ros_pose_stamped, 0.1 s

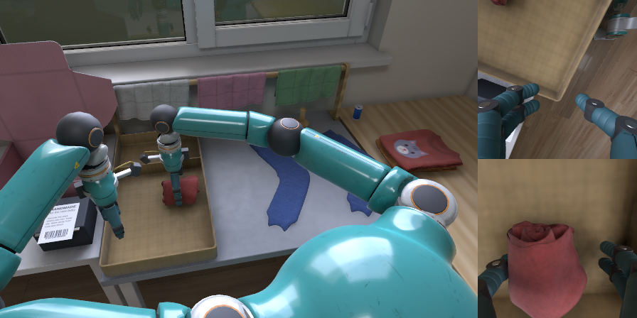R 603 101 34, 1 -1 -100, 94 -35 1, 105, tips 0 -62 146, 12 61 147, -12 61 147. L 453 296 157, -1 0 -100, -100 0 1, 45, tips 0 32 145, 12 -30 147, -12 -30 147. Base. Camera -66 301 721, 64 -39 -65, -52 -85 0
right_pose: {position: {x: 0.6034, y: 0.1013, z: 0.0335}, orientation: {x: 0.821, y: 0.570, z: 0.000, w: 0.006}}
right_gripper: {position: 0.1053}
right_thumb: {thumb_x: 0.0000, thumb_y: -0.0618, thumb_z: 0.1457}
right_index: {index_x: 0.0115, index_y: 0.0606, index_z: 0.1466}
right_middle: {middle_x: -0.0115, middle_y: 0.0606, middle_z: 0.1470}
left_pose: {position: {x: 0.4530, y: 0.2957, z: 0.1575}, orientation: {x: 0.708, y: -0.706, z: -0.005, w: 0.002}}
left_gripper: {position: 0.0446}
left_thumb: {thumb_x: 0.0000, thumb_y: 0.0315, thumb_z: 0.1455}
left_index: {index_x: 0.0115, index_y: -0.0304, index_z: 0.1466}
left_middle: {middle_x: -0.0115, middle_y: -0.0300, middle_z: 0.1468}
base: {forward: 0.0000, left: 0.0000, turn_left: 0.000}

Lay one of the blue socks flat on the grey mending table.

right_pose: {position: {x: 0.6036, y: 0.1011, z: 0.0547}, orientation: {x: 0.822, y: 0.570, z: 0.000, w: 0.006}}
right_gripper: {position: 0.1059}
right_thumb: {thumb_x: 0.0000, thumb_y: -0.0620, thumb_z: 0.1457}
right_index: {index_x: 0.0115, index_y: 0.0610, index_z: 0.1465}
right_middle: {middle_x: -0.0115, middle_y: 0.0610, middle_z: 0.1469}
left_pose: {position: {x: 0.4526, y: 0.2956, z: 0.1572}, orientation: {x: 0.708, y: -0.706, z: -0.005, w: 0.002}}
left_gripper: {position: 0.0448}
left_thumb: {thumb_x: 0.0000, thumb_y: 0.0316, thumb_z: 0.1459}
left_index: {index_x: 0.0115, index_y: -0.0304, index_z: 0.1469}
left_middle: {middle_x: -0.0115, middle_y: -0.0304, middle_z: 0.1472}
base: {forward: 0.0000, left: -0.0001, turn_left: 0.000}
